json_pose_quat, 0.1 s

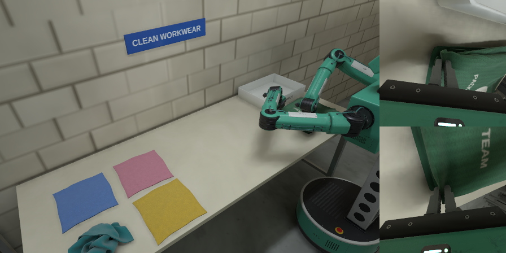R 328 138 61, -1 -41 -91, 1 -91 41, 9. L 561 139 60, 0 -43 -90, -1 -90 43, 6. Base. Camera -327 1483 1025, 69 -44 -58, -57 -82 -5
{"right": {"position": [0.328, 0.138, 0.061], "rotation": [0.212, 0.977, 0.003, -0.006], "gripper": 0.009}, "left": {"position": [0.561, 0.139, 0.060], "rotation": [0.222, 0.975, -0.003, -0.001], "gripper": 0.006}, "base": [0.000, 0.000, 0.000]}

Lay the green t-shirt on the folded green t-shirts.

{"right": {"position": [0.328, 0.137, 0.059], "rotation": [0.208, 0.978, 0.004, -0.007], "gripper": 0.006}, "left": {"position": [0.561, 0.139, 0.056], "rotation": [0.217, 0.976, -0.002, -0.003], "gripper": 0.005}}
